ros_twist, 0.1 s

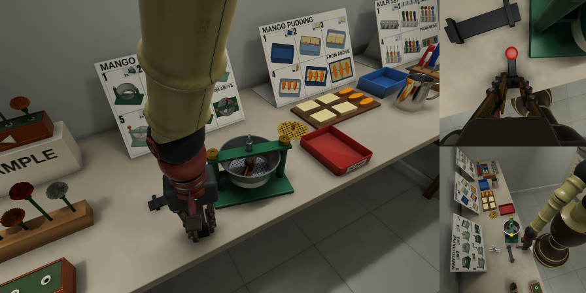R 546 133 23, 4 -3 -100, -17 -98 2, 25. Base. Camera 256 168 506, 72 -24 -65, -37 -93 -7

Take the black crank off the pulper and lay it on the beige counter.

twist: {linear: {x: 0.003, y: 0.001, z: -0.005}, angular: {x: 0.00, y: 0.00, z: 0.00}}
gripper: {position: 0.042}
cmd_vel: {linear: {x: 0.000, y: 0.000}, angular: {z: 0.00}}
